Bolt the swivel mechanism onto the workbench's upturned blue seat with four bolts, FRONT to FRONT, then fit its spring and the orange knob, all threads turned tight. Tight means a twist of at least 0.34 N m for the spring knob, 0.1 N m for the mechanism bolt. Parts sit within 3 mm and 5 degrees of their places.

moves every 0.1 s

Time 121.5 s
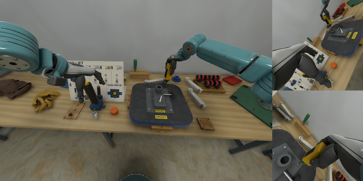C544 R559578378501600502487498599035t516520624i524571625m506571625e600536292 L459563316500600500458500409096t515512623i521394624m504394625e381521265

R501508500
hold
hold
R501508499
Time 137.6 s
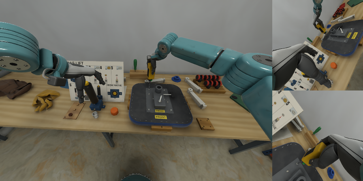C544 R529578380503600503474498597035t518519624i524570625m507570625e581533299 L459563316500600500458500409096t515512623i521394624m504394625e381521265

hold
hold
R501508500
hold
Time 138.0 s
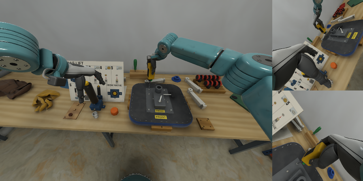C544 R529578380503600503474498597035t518519624i524570625m507570625e581533299 L459563316500600500458500409096t515512623i521394624m504394625e381521265

R501508500
hold
R501508500
hold
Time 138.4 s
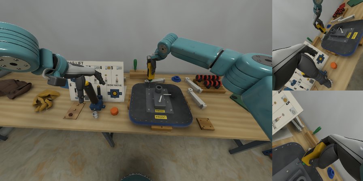C544 R529578380503600503474498597035t518519624i524570625m507570625e581533299 L459563316500600500458500409096t515512623i521394624m504394625e381521265

R501508500
hold
R501508500
hold
